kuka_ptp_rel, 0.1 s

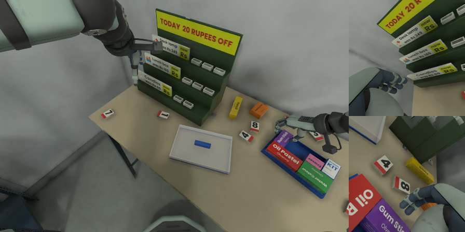R joints 158 47 -31 104 -16 -26 -82, 429 -432 49, 2 -1 -100, 79 61 1, 39, tips 12 12 104, 20 64 105, 5 64 105, -8 35 49. L joints 152 15 52 98 56 -20 -9, 525 87 279, 0 0 -100, -100 0 0, 81, tips 13 10 103, 18 -89 104, 3 -89 105, -11 -90 102. Torso joints 691. Base. Camera 129 -5 567, 62 -2 -79, -4 -100 0

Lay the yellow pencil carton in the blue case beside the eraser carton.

R: PTP_REL {A1 -2.62, A2 -0.89, A3 3.80, A4 -1.57, A5 0.13, A6 -0.94, A7 0.79}
R: GRIP(46.6)
R: SET_index({index_x 0.0, index_y 1.2, index_z 0.0})
R: SET_middle({middle_x 0.0, middle_y 1.5, middle_z 0.0})
R: SET_ring({ring_x 0.0, ring_y -0.5, ring_z 2.8})
L: PTP_REL {A1 -0.03, A2 -0.05, A3 -0.01, A4 -0.07, A5 0.00, A6 -0.02, A7 -0.01}
